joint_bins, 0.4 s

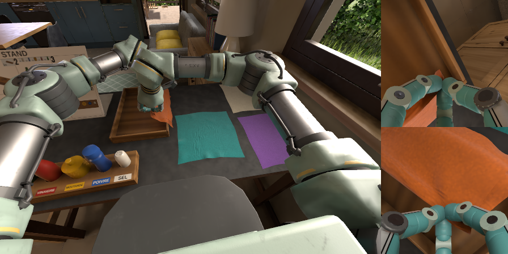R joints 95 9 -88 93 -137 95 60, 565 70 94, 41 18 -89, -91 9 -40, 0, tips 0 -7 145, 8 3 145, -8 3 145. L joints 94 11 -93 54 -128 74 29, 765 68 95, 57 -7 -82, 83 4 56, 0, tips 0 5 148, 9 -6 149, -6 -3 148. Torso joints 237. Base. Head -10 48. Camera 105 -13 471, 65 -12 -75, -17 -98 0

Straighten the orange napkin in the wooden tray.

116 117 131 121 115 124 134 0 128 128 128 128 128 128 128 128 128 125 135 123 132 125 127 124 2 128 128 128 128 128 128 128 128 128 129 128 128 128 128 128
